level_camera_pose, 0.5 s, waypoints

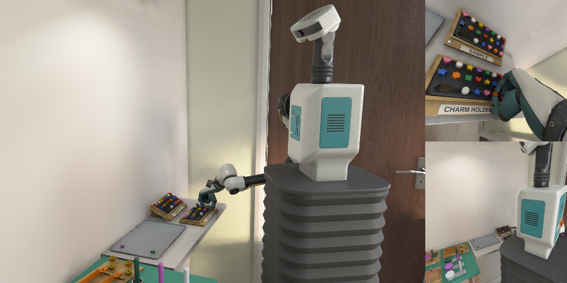R -28 604 1442, -3 100 3, -75 -4 66, 3, tips 18 33 107, 18 58 109, 6 43 73, -10 40 65, -21 39 59. Base. Camera 1445, 0 19 98, 100 0 0
R493651611497600503425496566003t500500500i500500500m500500500r500500500l500500500 B500500500

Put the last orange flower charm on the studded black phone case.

R493651610497600503430496571001t500501498i500497499m500501498r500500498l500500498
